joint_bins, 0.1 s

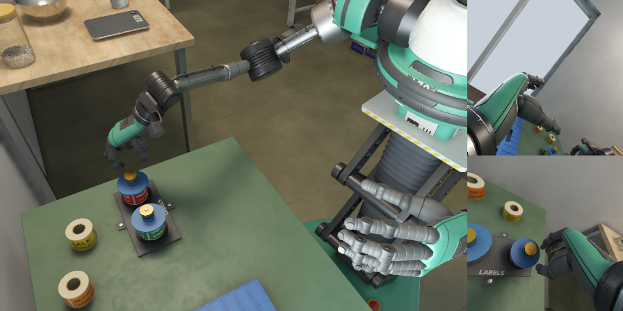R joints 42 38 -22 82 22 -77 41, 617 -379 97, 0 2 -100, 87 -49 -1, 34, tips 15 22 124, 24 72 126, 6 71 126, -10 40 66, -21 39 59. L joints 8 22 5 132 58 -34 53, 497 139 377, 41 -91 -2, -86 -38 -34, 96, tips 15 12 123, 21 -106 124, 4 -106 125, -13 -107 122, -28 -104 102. Torso joints 279. Camera 796 263 749, -43 -56 -71, -79 61 0

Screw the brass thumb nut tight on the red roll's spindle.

131 124 126 125 125 128 130 89 128 128 128 128 128 128 128 128 128 128 128 128 128 128 128 128 127 128 129 127 127 129 255 128 128 128 128 128 128 128 128 128 128 128 128 128 128 128 128
